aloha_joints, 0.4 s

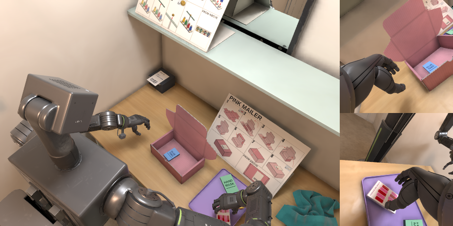R joints 42 63 -72 76 112 -76 -121, 377 -365 919, 0 0 -100, -49 87 0, 58, tips 12 4 105, 18 75 106, 3 75 105, -11 75 102, -22 75 92. L joints 10 43 -38 119 18 -46 37, 469 127 999, 21 -22 -95, -91 32 -27, 36, tips 12 -15 105, 18 -63 105, 3 -64 105, -10 -64 102, -23 -66 91. Torso joints 903. Base. Camera -95 -419 2052, 53 37 -77, 57 -82 0
[0.170, 0.753, -0.666, 2.069, 0.309, -0.800, 0.645, 0.44, 0.012, -0.015, 0.105, 0.018, -0.063, 0.105, 0.003, -0.064, 0.105, -0.010, -0.064, 0.102, -0.023, -0.066, 0.091, 0.728, 1.104, -1.254, 1.323, 1.954, -1.319, -2.105, 0.72, 0.012, 0.004, 0.105, 0.018, 0.075, 0.106, 0.003, 0.075, 0.105, -0.011, 0.075, 0.102, -0.022, 0.075, 0.092, 0.903, 0.000, 0.000, 0.000]

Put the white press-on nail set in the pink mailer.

[0.170, 0.753, -0.666, 2.070, 0.308, -0.800, 0.645, 0.44, 0.012, -0.015, 0.105, 0.018, -0.063, 0.105, 0.003, -0.064, 0.105, -0.010, -0.064, 0.102, -0.023, -0.066, 0.091, 0.691, 1.005, -1.255, 1.157, 1.943, -1.304, -2.198, 0.91, 0.012, -0.004, 0.105, 0.018, 0.082, 0.106, 0.003, 0.082, 0.105, -0.011, 0.083, 0.102, -0.023, 0.084, 0.089, 0.903, 0.000, 0.000, 0.000]
